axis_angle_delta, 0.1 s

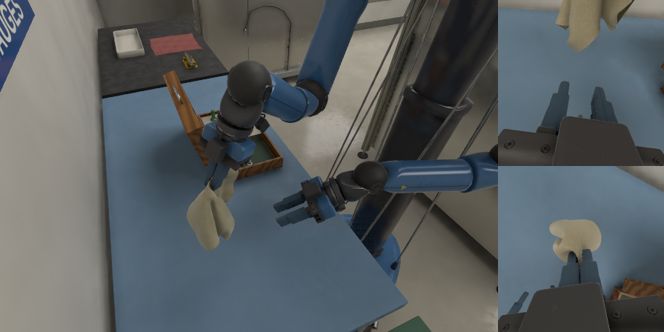R 589 -5 251, 37 -4 -93, 41 -89 20, 6. L 448 56 118, 82 -32 -47, -37 -93 0, 32. Base. Camera 716 393 691, -34 -64 -69, -88 48 -1

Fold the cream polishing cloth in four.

right position: 0.0 0.0 0.5; rotation: -0.38 0.09 0.92 9.2; gripper: 0.3
left position: 0.0 0.0 0.0
base: 0.0 0.0 0.0
